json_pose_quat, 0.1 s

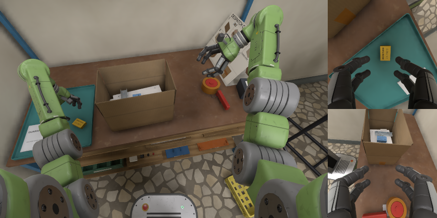R 639 -179 291, -2 66 -75, 97 19 14, 60, tips 19 -38 147, 18 38 146, -18 38 146, -18 -38 146. L 521 456 117, 1 -1 -100, -90 45 -1, 57, tips 19 37 146, 18 -36 146, -18 -36 146, -18 37 146. Base. Head 0 55. Camera 107 1 731, 57 0 -82, 0 -100 0
{"right": {"position": [0.639, -0.179, 0.291], "rotation": [0.224, -0.575, -0.738, -0.272], "gripper": 0.060, "thumb": [0.019, -0.038, 0.147], "index": [0.018, 0.038, 0.146], "middle": [-0.018, 0.038, 0.146], "ring": [-0.018, -0.038, 0.146]}, "left": {"position": [0.521, 0.456, 0.117], "rotation": [0.002, -0.527, 0.850, -0.004], "gripper": 0.057, "thumb": [0.019, 0.037, 0.146], "index": [0.018, -0.036, 0.146], "middle": [-0.018, -0.036, 0.146], "ring": [-0.018, 0.037, 0.146]}, "base": [0.000, 0.000, 0.000], "head": [-0.001, 0.960]}

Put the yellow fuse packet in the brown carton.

{"right": {"thumb": [0.019, -0.038, 0.146]}, "left": {"position": [0.508, 0.451, 0.099], "rotation": [-0.002, -0.534, 0.845, -0.002], "index": [0.018, -0.037, 0.146], "middle": [-0.018, -0.037, 0.146]}}
